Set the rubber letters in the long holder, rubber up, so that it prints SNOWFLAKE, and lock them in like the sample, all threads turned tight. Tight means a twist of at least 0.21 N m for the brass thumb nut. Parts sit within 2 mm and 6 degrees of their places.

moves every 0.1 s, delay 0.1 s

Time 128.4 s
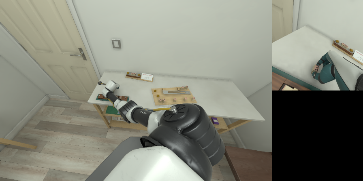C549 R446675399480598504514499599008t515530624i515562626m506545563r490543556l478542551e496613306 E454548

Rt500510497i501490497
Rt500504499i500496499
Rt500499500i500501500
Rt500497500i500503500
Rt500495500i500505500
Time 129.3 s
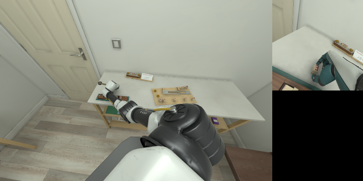C549 R446675398480598504514499599020t515522625i515572626m506544567r490541560l478539554e496613305 E454548

Rm500499505r500498504l500500502
R500497499l500500502
R500488498m500500502
R500476498m500500501r500501502l501500502
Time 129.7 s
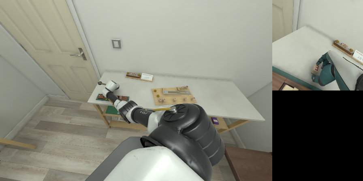C549 R446675398480598504514499599020t515522625i515572626m506543573r490539564l478539558e496613306 E454548

R497464495500500497500
R493458491499499493500m500500501
R485469485498498488500r500500501l500500501
R480486479497498485500
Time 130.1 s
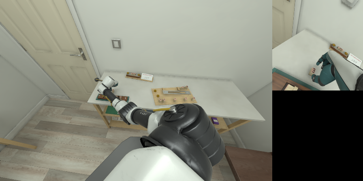C549 R444662397486599503513498599020t515522625i515572626m506543574r490540566l479539559e495614304 E454548

R481499480497498487500
R487499485499499493500
R495499492500500497500
R499498496
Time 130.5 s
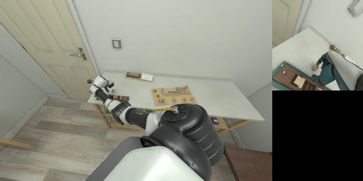C549 R439661390500600500511500599020t515522625i515572626m506543574r490540566l479539560e488609302 E454548

hold
hold
hold
hold
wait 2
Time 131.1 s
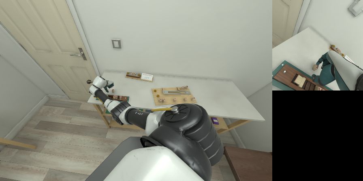C549 R439661390500600501511499599020t515522625i515572626m506543574r490540566l479539560e487609302 E454548

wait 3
R500493498
R500488498
R500486498
R500489499
R500493499
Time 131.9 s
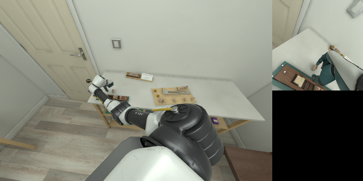C549 R439658390500600501511499599020t515522625i515572626m506543574r490540566l479539560e487609302 E454548

hold
hold
hold
B502500502
B508502506
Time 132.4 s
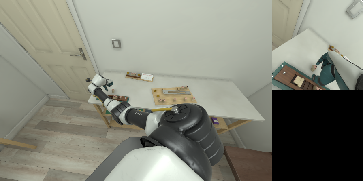C549 R439657390500600500511499599020t515522625i515572626m506543574r490540566l479539560e487609302 E454548

B516504513
B525506520
B532507527
B538509532
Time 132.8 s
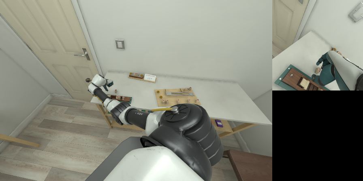C549 R438656390500600501511499599020t515522625i515572626m506543574r490540566l479539560e485609303 E454548

B542510536
B545510537
B545510538
B544511536
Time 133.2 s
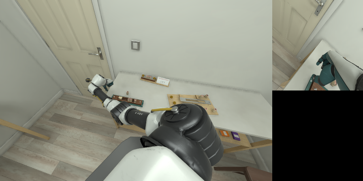C549 R438657390500600501511499599020t515522625i515572626m506543574r490540566l479539560e486609302 E454548

B539510533
B535508529
B528506524
B521505517
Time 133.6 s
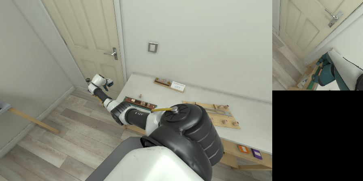C549 R439657389501600500511500599020t515522625i515572626m506543574r490540566l479539560e488609301 E454548

B511503510
hold
hold
hold
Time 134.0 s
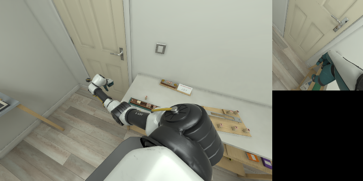C549 R440657389500600500511500599020t515522625i515572626m506543574r490540566l479539560e489610301 E454548

hold
hold
hold
hold
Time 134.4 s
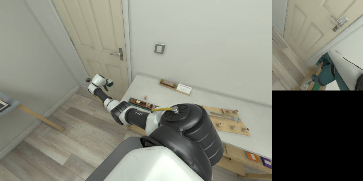C549 R439657390500600500511499599020t515522625i515572626m506543574r490540566l479539560e486609302 E454548

hold
hold
E494500
E472500
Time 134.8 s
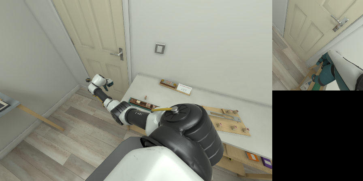C549 R439657390500600501511499599020t515522625i515572626m506543574r490540566l479539560e487609302 E454548

E439501
E406502
E384503
E382503
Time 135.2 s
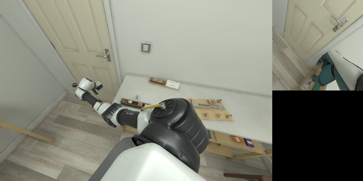C549 R409657374500600501492499600020t515522625i515572626m506543574r490540566l479539560e473609297 E443549

E399502
E432501
hold
hold
